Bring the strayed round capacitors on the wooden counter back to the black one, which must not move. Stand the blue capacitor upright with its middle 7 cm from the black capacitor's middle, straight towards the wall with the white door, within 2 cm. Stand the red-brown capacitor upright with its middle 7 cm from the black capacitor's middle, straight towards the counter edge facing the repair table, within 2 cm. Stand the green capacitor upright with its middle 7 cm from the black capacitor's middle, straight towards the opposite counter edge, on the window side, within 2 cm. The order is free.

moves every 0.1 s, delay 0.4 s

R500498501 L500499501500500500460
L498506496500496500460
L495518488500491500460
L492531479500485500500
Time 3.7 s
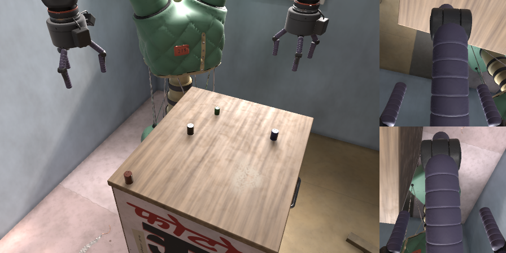C540 R430597414500600500405500468102e423499493 L575602443500600500405500468102e570504523

L489540474500481500500
R500499501 L488543471499479500460
L488543471499479500467
L489543471499479499500
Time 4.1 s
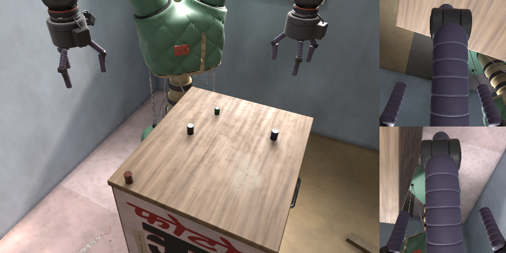C540 R430597414500600500405500468102e423499493 L574606441500600500408500462102e570506521

L489543471499479499500
L489541473499480500500
L490537476499482500500
L493526483499487500500
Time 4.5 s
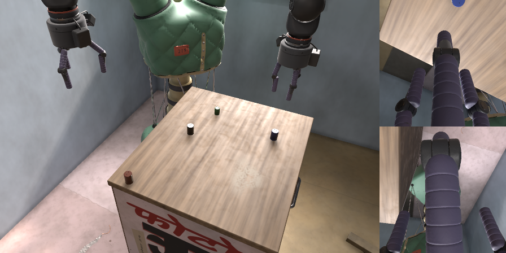C540 R430597413500600500405500468102e423499493 L570622430500600501420500440051e567519510

L496514491
L499503498499497500500
hold
hold
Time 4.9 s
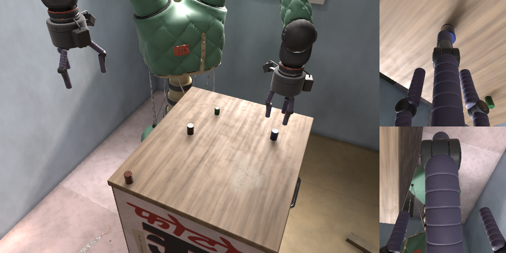C540 R430597413500600500405500468102e423499493 L566636421500600501437500423051e563536501

hold
hold
hold
L501497502
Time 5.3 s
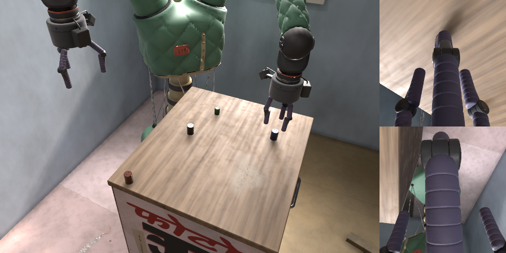C540 R430597414500600500405500468102e423499493 L565639419500600500440500420051e561540499

hold
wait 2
L500501501
L499514501
L499528502
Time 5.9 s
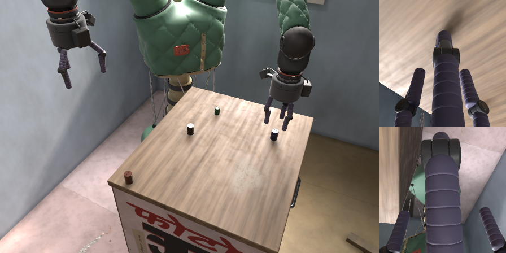C540 R430597414500600500405500468102e423499493 L565639419500600500440500420051e561540499

L499534502
L500530501
L500517501
hold
hold
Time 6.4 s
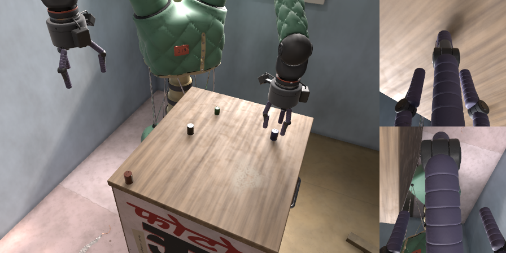C540 R430597414500600500405500468102e423499493 L565645419500600500440500420051e561543498

hold
L500499501500500500460
L500499501500500500460
L500498501500500500460
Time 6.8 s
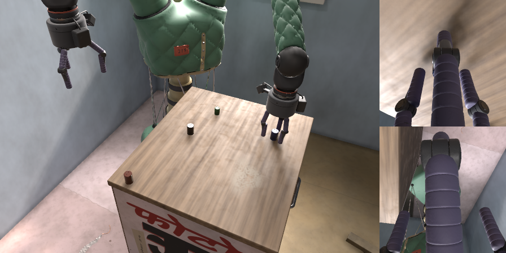C540 R430597414500600500405500468102e423499493 L565651419500600500440500420051e561549497

hold
L500498502500500500460
hold
hold
hold
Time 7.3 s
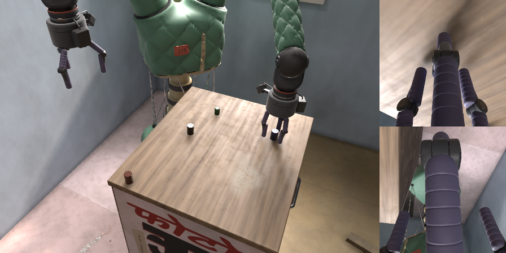C540 R430597414500600500405500468102e423499493 L565652419500600500440500420041e561549497

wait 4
L492488501
L481478501
L462474500
L447480500
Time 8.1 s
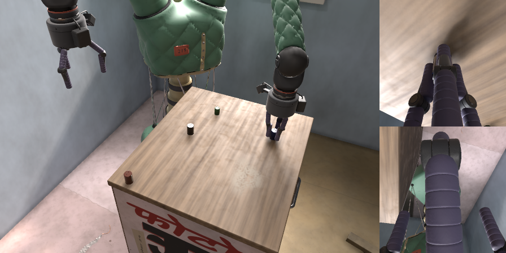C540 R430597414500600500405500468102e423499493 L565651419500600500440500420021e561549497

L436489500
L432496499
L431500500
L433503500
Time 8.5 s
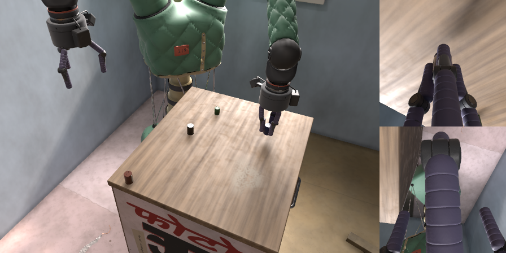C540 R430597414500600500405500468102e423499493 L557645419500600500440500420021e558544497

L440506500499501500500
L450509500
L468508501
hold
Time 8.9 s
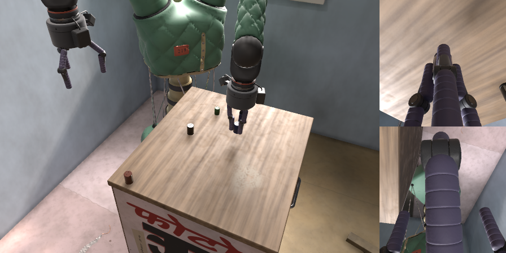C540 R430597413500600500405500468102e423499493 L533644419500600500440501420021e546542496

hold
hold
hold
L500506502500499500500
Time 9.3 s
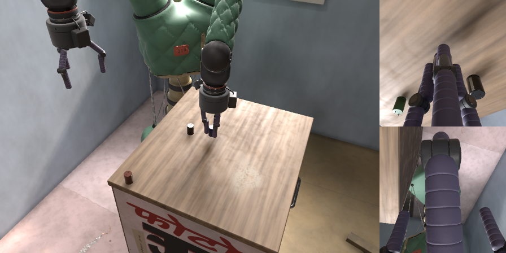C540 R430597413500600500405500468102e423499493 L516648419501600500439500421021e535545494

L500512502
L501512502
hold
hold
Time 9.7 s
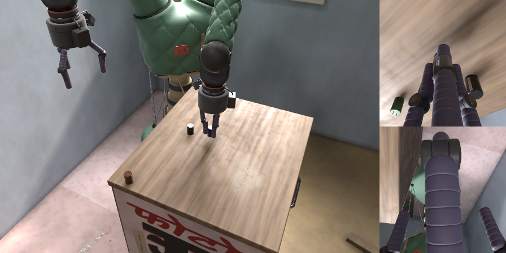C540 R430597414500600500405500468102e423499493 L516648419500600500439500420021e534545494

L501499501500500501500
hold
hold
L500499501500500500531
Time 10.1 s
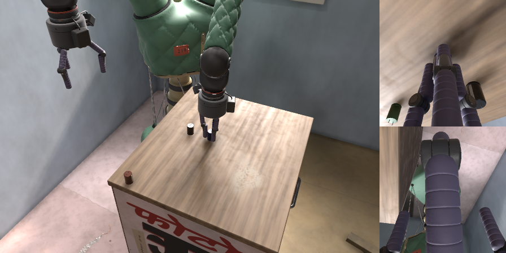C540 R430597414500600500405500468102e423499493 L516651419500600500440500420021e534548494

hold
hold
hold
hold
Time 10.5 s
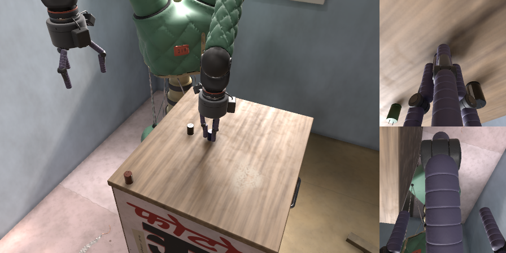C540 R430597414500600500405500468102e423499493 L516651419500600500440500420021e534548494

hold
L501498502
hold
hold
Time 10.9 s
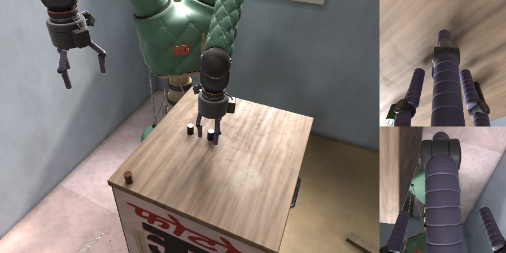C540 R430597413500600500405500468102e423499493 L516652419500600500440500420052e534548494

hold
L501480502
L502463506
L504459516
L506470530
L509484542
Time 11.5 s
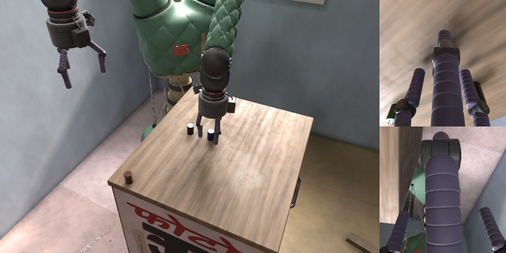C540 R430597414500600500405500468102e423499493 L516651419500600500440500420052e534548494

L511492549
L512497553
L512499553500500500500
L511501549
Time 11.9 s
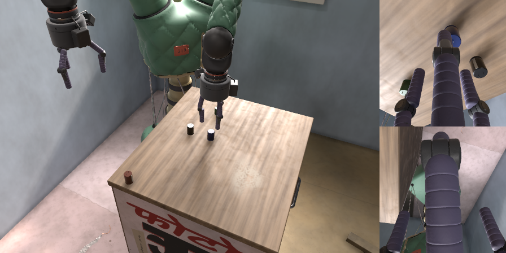C540 R430597414500600500405500468102e423499493 L518640425500600500440500420052e537535497

L509502542
L506502527
L503500513
hold
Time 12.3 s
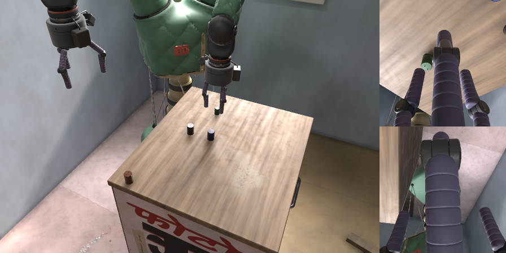C540 R430597414500600500405500468102e423499493 L522639443500600499440499420052e543522505

hold
hold
L500512500
L499526500500501499500
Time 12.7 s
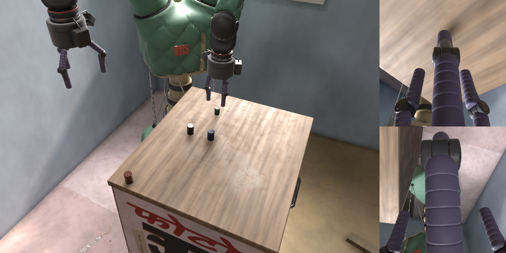C540 R430597414500600500405500468102e423499493 L524640451500600499440499420052e547517509

L499532500
L500526500
L500515501500500500500
hold
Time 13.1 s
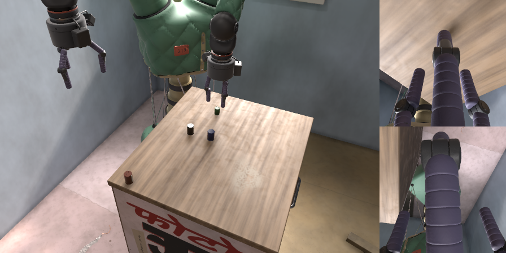C540 R430597414500600500405500468102e423499493 L524642451500600500440500420052e547517509

hold
hold
L501498501500500500460
L501498501500500500460
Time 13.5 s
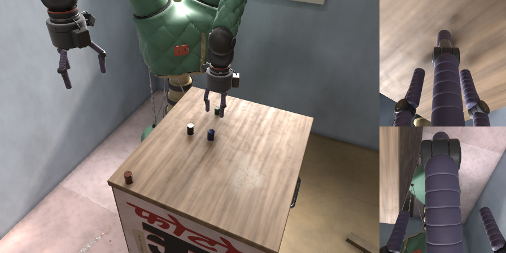C540 R430597413500600500405500468102e423499493 L523651451501600500439501421052e546525505

L501498501500500500460
hold
hold
L500499501500500500460
L500499501500500500468
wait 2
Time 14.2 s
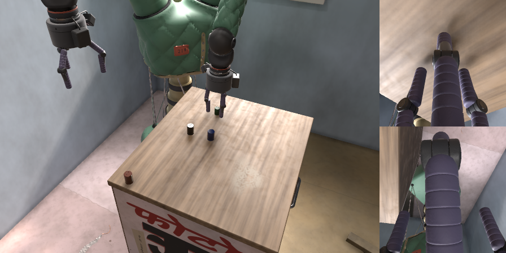C540 R430597414500600500405500468102e423499493 L523651451501600500439501420040e546525505

hold
hold
hold
L497488499
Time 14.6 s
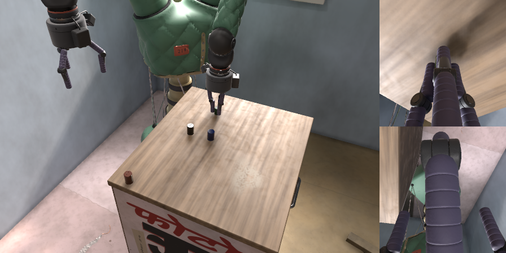C540 R430597414500600500405500468102e423499493 L523651451501600501439501420016e546525505

L491479495
L478476487499500501500
L467483481
L464497480
L468507481499499501500
L480510490
